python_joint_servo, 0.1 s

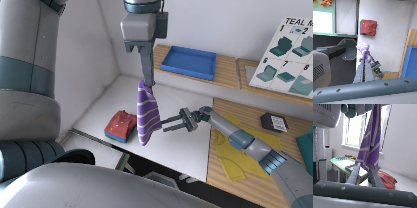R joints 42 26 -70 88 139 -69 -96, 407 73 1038, -57 82 -3, 82 57 0, 35. L joints 111 33 -67 130 125 -103 -154, 371 126 1377, 3 0 -100, 98 19 3, 3. Torso joints 880. Base. Head 18 52. Camera 128 24 1598, 58 19 -79, 31 -95 0
right.servo_j([0.735, 0.458, -1.229, 1.528, 2.424, -1.197, -1.682])
right.gripper.move(0.035)
left.servo_j([1.940, 0.569, -1.170, 2.270, 2.175, -1.800, -2.694])
left.gripper.move(0.003)
torso.move(0.880)
base.move(0.000, 0.000, 0.000)
head.move(0.315, 0.909)

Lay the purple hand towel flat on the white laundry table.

right.servo_j([0.729, 0.438, -1.237, 1.546, 2.405, -1.172, -1.668])
left.servo_j([1.940, 0.569, -1.169, 2.269, 2.176, -1.801, -2.697])
left.gripper.move(0.000)
